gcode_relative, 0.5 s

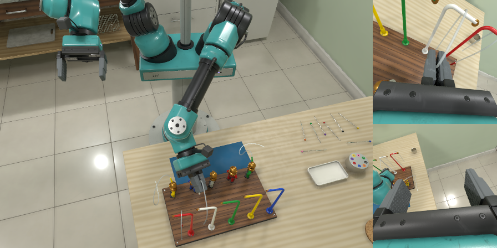R 604 -335 417, 90 -2 -43, 0 -100 4, 94. L 836 -28 152, 84 29 -46, 40 -91 15, 3. Camera 1186 -109 935, -60 6 -79, 9 100 1

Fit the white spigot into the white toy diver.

T1 G91 G1 X-0.1 Y-0.1 Z0.0
T2 G91 G1 X-46.1 Y12.4 Z17.0 A-1.5 B-15.6 C10.3 S0.4
